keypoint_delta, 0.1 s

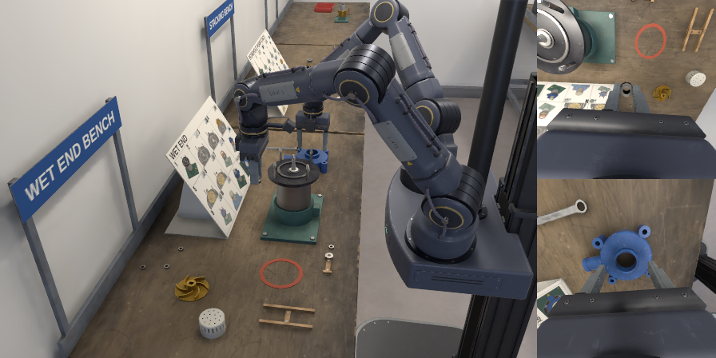R 128 808 1543, 0 100 0, 96 0 -28, 76. L -51 649 1081, 0 100 0, -22 0 -97, 22. Base. Camera 888, -2 52 85, 100 3 0

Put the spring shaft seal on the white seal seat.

R500500500 L537486553501499504499499495 B500500500
